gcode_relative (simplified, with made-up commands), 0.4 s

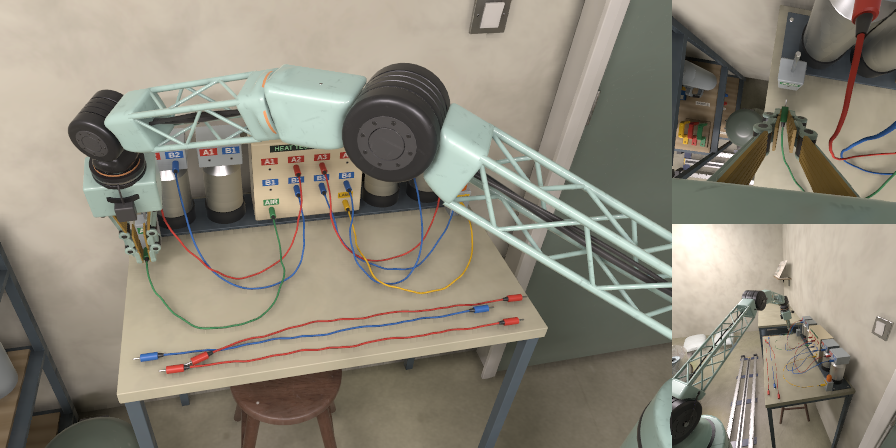R 932 -619 57, 0 -22 -98, -100 -1 1, 12. Base. Camera 772 299 847, -20 -75 -63, -97 22 4

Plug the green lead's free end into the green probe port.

G91 G1 X-0.5 Y-10.9 Z-0.7 A0.3 B-0.5 C-0.5 S0.0
